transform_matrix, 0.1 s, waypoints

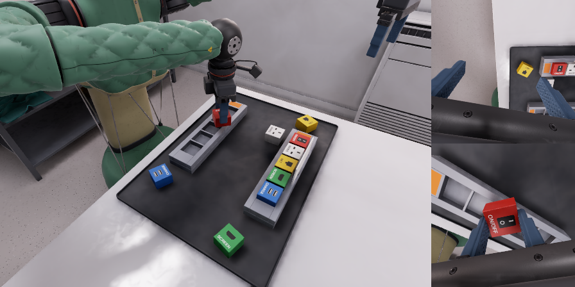R 629 -12 95, -1 0 -100, 85 -53 -1, 44. L 868 315 268, 0 0 -100, 0 -100 0, 110. Camera 1040 -421 538, -52 49 -70, 69 72 -1
right matrix: 0.525 0.851 -0.008 0.629 0.851 -0.525 0.001 -0.012 -0.003 -0.007 -1.000 0.095; gripper: 0.044
left matrix: 1.000 0.000 -0.002 0.868 0.000 -1.000 0.000 0.315 -0.002 0.000 -1.000 0.268; gripper: 0.110

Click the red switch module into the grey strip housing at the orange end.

right matrix: -0.218 0.976 -0.003 0.587 0.976 0.218 -0.002 0.064 -0.001 -0.003 -1.000 0.095; gripper: 0.034
left matrix: 1.000 0.000 -0.001 0.868 0.000 -1.000 0.001 0.315 -0.001 -0.001 -1.000 0.268
